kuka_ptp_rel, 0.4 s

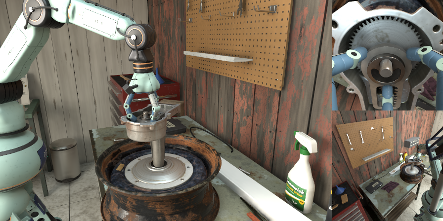R joints 39 36 71 5 69 -144, 471 -371 352, 2 2 -100, -23 97 1, 69, tips 0 -41 146, 33 19 145, -42 24 146. Torso joints 318. Base. Camera 275 -1110 610, 32 90 -30, 94 -34 -3

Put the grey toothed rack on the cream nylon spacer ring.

PTP_REL {A1 -0.21, A2 -0.03, A3 0.05, A4 -0.02, A5 -0.03, A6 0.21}
GRIP(83.6)
SET_thumb({thumb_x 0.0, thumb_y -26.0, thumb_z 4.3})
SET_index({index_x 31.4, index_y 18.4, index_z 7.3})
SET_middle({middle_x -29.8, middle_y 17.0, middle_z 6.6})
